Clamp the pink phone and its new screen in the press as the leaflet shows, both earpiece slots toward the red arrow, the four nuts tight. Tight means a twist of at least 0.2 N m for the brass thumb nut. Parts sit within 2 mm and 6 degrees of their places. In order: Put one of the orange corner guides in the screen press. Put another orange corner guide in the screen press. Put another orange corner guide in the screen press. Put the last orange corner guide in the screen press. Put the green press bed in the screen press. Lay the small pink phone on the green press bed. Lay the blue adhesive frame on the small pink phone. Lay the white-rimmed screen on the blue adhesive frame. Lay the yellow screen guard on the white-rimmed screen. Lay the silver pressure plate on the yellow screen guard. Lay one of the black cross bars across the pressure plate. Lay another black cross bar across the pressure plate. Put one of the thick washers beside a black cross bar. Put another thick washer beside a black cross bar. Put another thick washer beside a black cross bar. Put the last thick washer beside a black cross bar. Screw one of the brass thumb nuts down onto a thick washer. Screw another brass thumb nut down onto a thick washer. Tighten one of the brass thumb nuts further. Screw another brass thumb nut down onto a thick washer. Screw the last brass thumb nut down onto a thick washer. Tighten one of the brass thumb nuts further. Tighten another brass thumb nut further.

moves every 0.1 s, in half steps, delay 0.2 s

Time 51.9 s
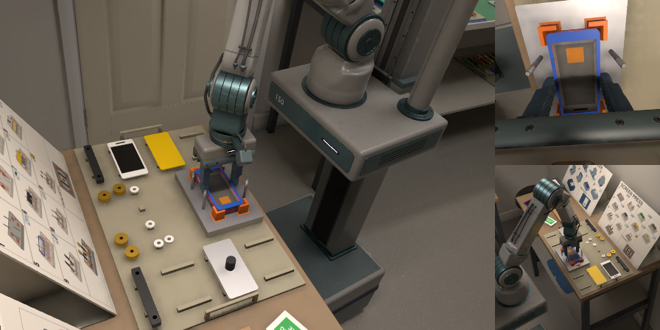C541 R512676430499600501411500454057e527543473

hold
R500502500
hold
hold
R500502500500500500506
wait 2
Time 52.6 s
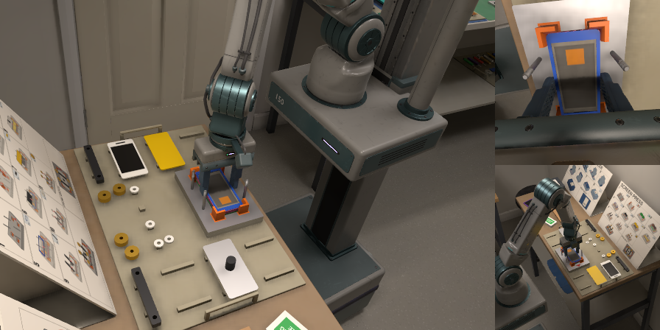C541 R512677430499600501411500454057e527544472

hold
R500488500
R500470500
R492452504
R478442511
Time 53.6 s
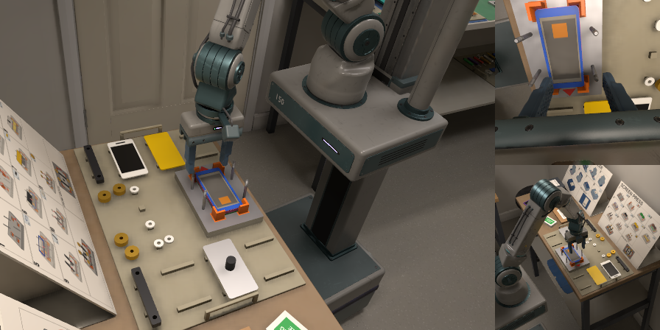C541 R502665434499600501411500454063e528539483

R395526547
R398526547
R402528544
R418526539
R442520528
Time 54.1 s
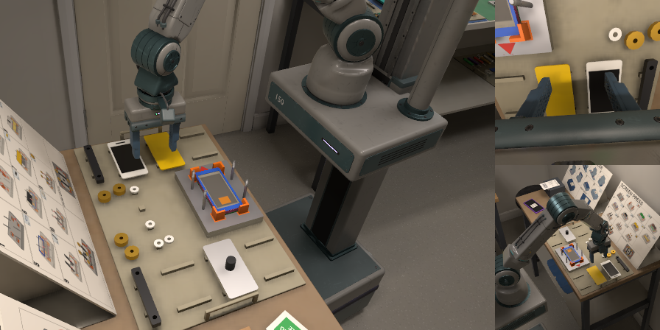C541 R474671446500600500412500453068e512548492

R468512515
R488506504
R497502501
hold
hold
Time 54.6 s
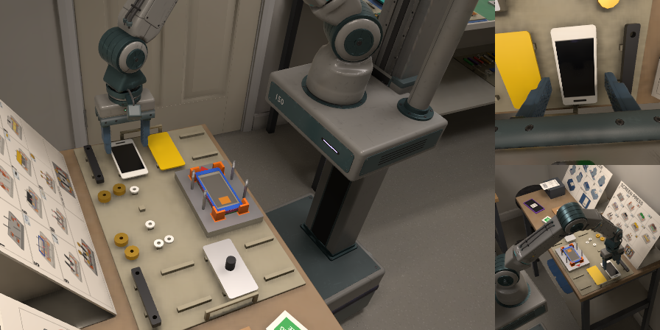C541 R460676452500600500412500453068e505555495

R502516497
R503532495
R502534497503500499500
R503528499
hold
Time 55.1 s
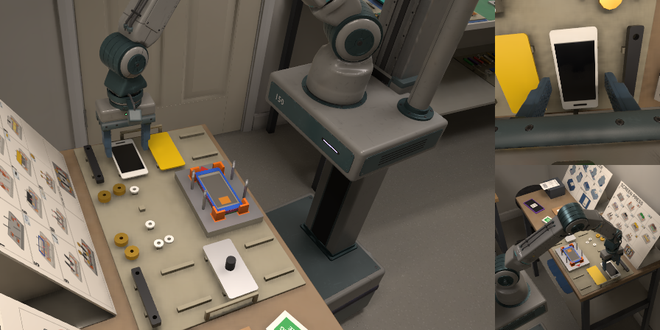C541 R461679452500600500412500453068e504557494

R500504500
hold
R500502500500500500486
hold
hold
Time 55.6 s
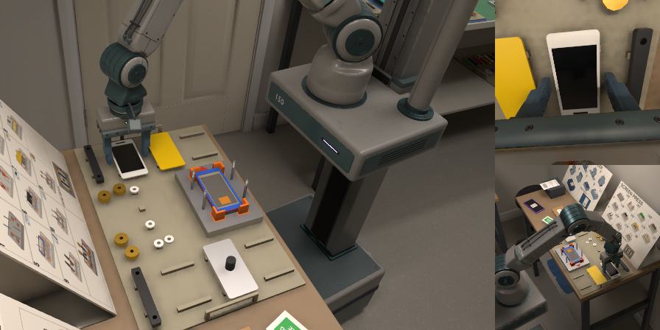C541 R461683452500600501412500453068e502559492

hold
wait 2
R500478500
R503454499
R512430496
R527420489
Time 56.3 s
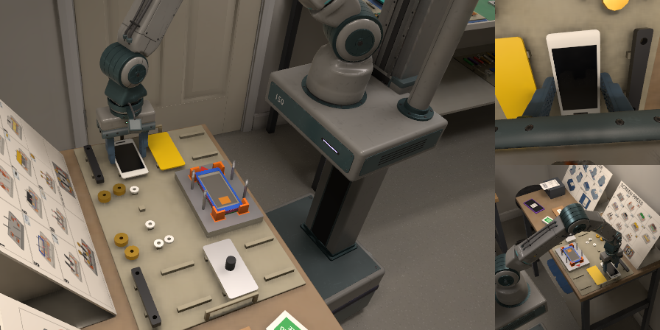C541 R461682452500600501412501453057e503558493

R560432473
R591456458
R608480448
R614494447
R615502448498500499500
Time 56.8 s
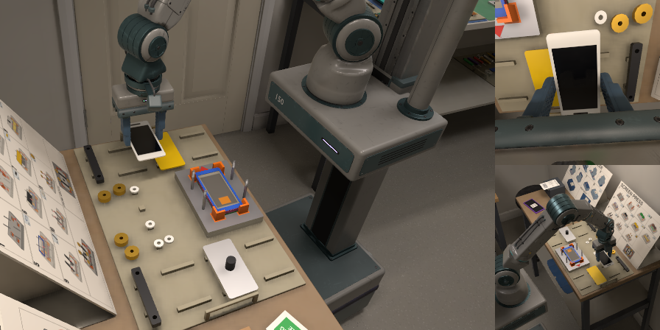C541 R473665447500600501411500454057e515545493

R614504450
R608516452
R594530458
R562540472
R528540488
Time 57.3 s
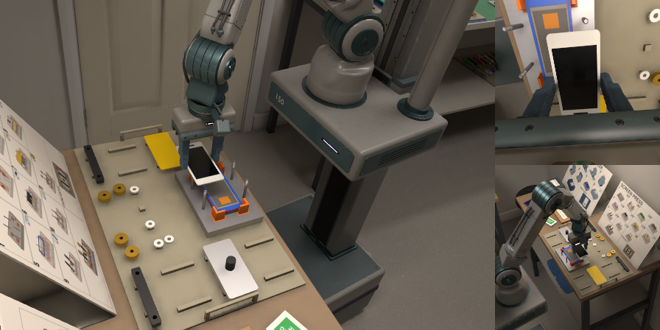C541 R503666433499600500411500454057e528539482

R507526497
hold
R502500501
hold
hold
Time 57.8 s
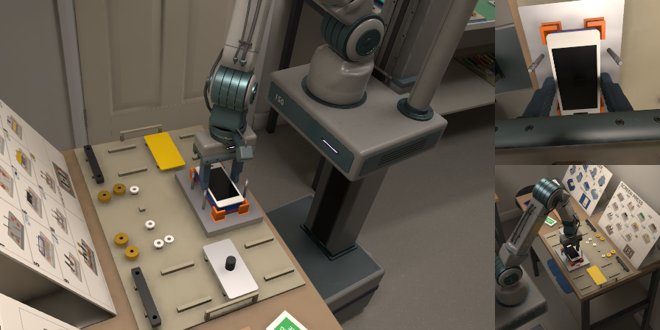C541 R512673430500600500411500454057e528541475

R498502499
R500504500
R500508500
R500510500
R500512500
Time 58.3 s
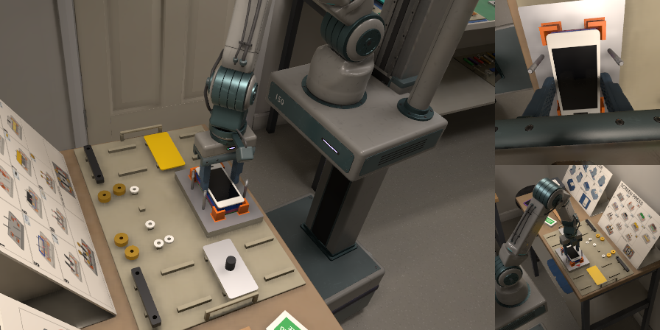C541 R512674430500600500411500454057e528542475

R500510500
R500508500
R500506500
hold
hold
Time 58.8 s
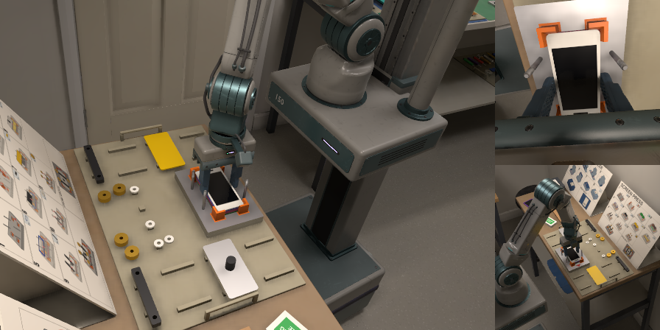C541 R512677430500600500411500454057e526543473

hold
R500500500500500500506
hold
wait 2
R499490502
R499468502
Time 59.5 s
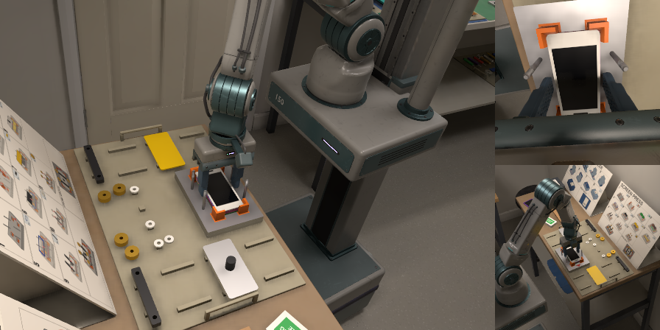C541 R512677430500600500411500454063e526543473

R494448508
R483436518
R462450537
R438482562
R423512578500500500505
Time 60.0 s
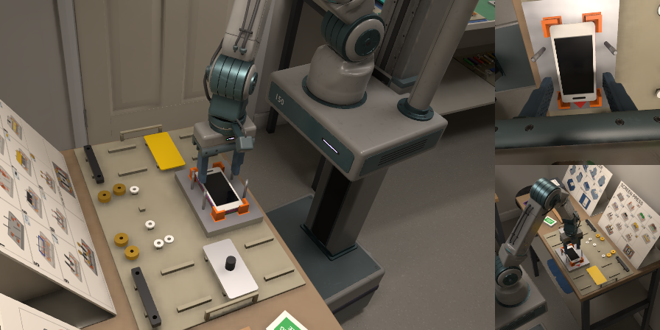C541 R510667431500600500411500454063e530538480

R416530583
R416538583
R420540581
R433536570499500502500
R452526549
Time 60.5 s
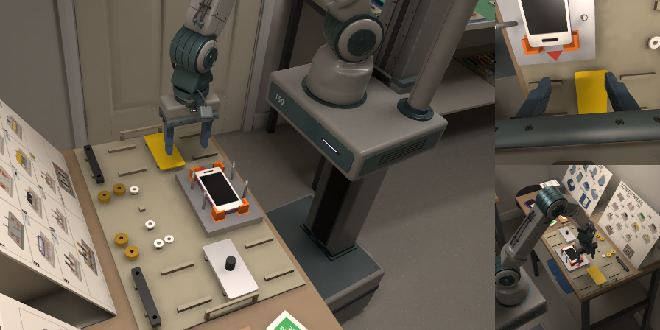C541 R491670451500600500411500454068e522540492

R473516530
R488506511
hold
hold
hold
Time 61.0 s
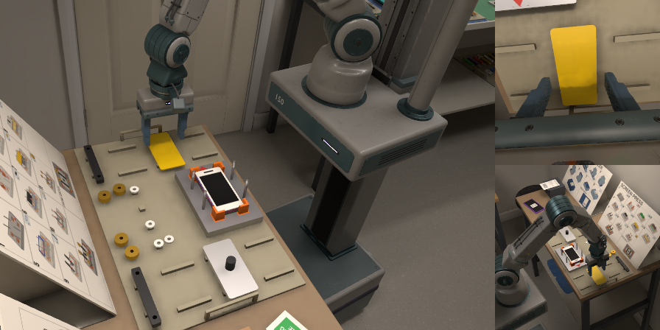C541 R479676462500600500411499453068e514545498

R503518499
R504534498501500498500
R502536497
R501526498
R503514499
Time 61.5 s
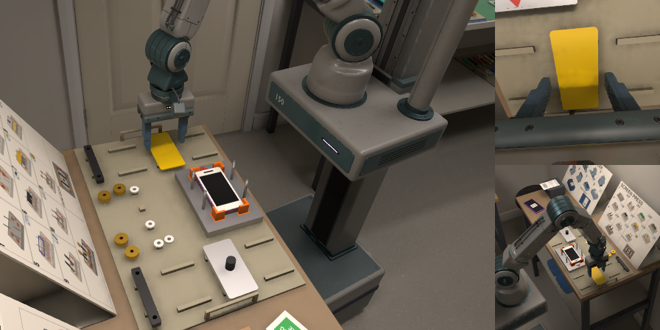C541 R480679462500600500412500453068e513547496

hold
R499500502
R499500502500500500486
hold
hold
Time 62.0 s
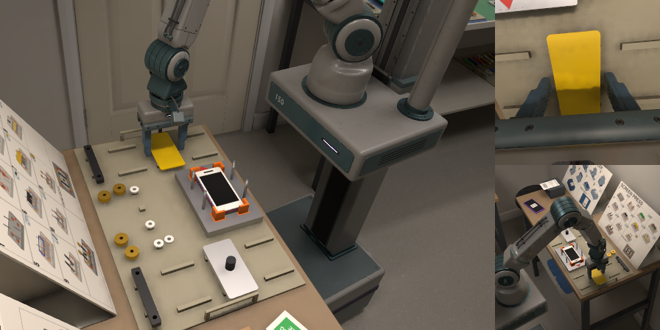C541 R480683462500600500412500453068e511549495

hold
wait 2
R500482500
R501460498
R505438496
R513426487
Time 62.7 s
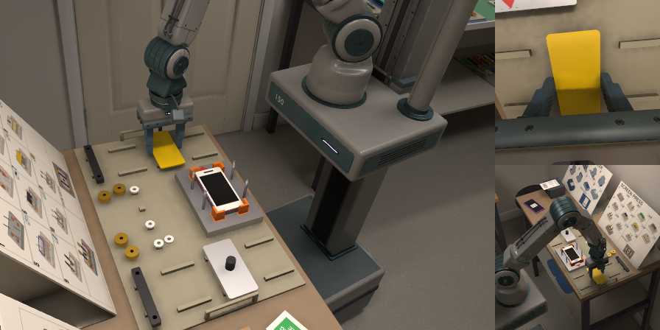C541 R480680462500600500412500453057e511549495

R533434467
R554452445
R570474426e536480469
R577488419e527488460
R579500420
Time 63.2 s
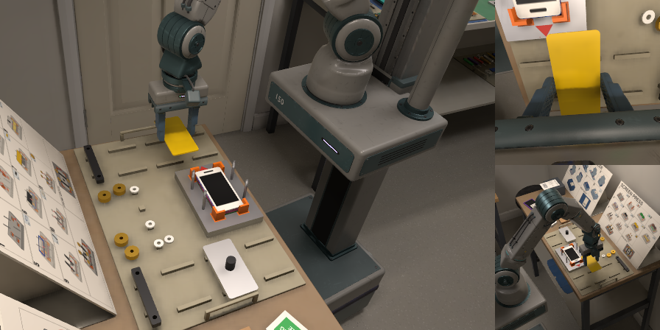C541 R488665453500600500411500454057e523539496

R579506420
R571518428
R561532440
R536540464
R515538486
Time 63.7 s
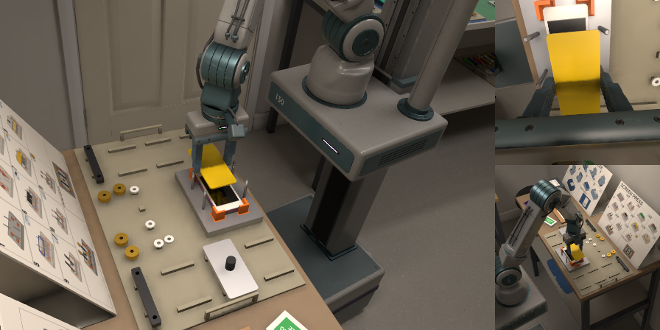C541 R508667433500600500412500453057e529538483

R502522497
hold
hold
hold
R500502500
R500504500502500501500
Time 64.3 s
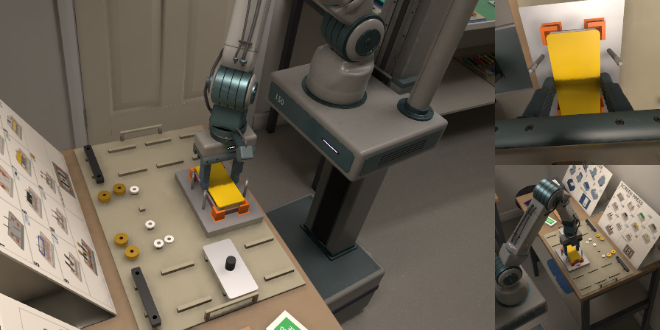C541 R512673430500600500411500454057e527542476

R500508500
R500512500
R499510502
R499506502
R502504501
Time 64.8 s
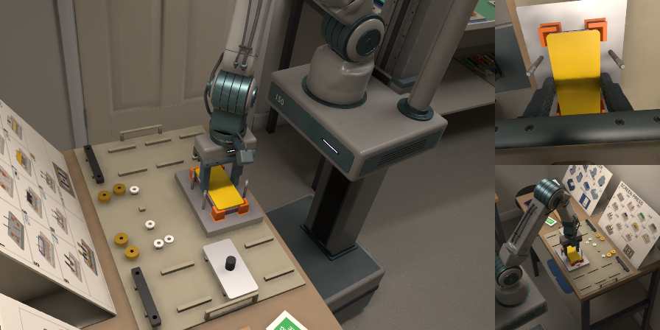C541 R512675430500600501411500453057e527543474

R500506500
R500504500
hold
hold
R500500500500500500510
R500500500500500500506
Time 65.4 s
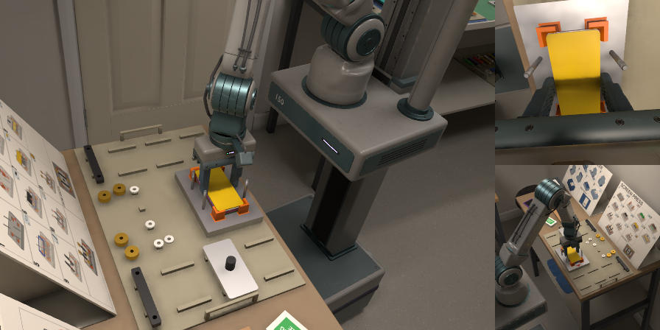C541 R512676430499600501411500454057e526543473

hold
hold
R500490500
R500470500
R502452489
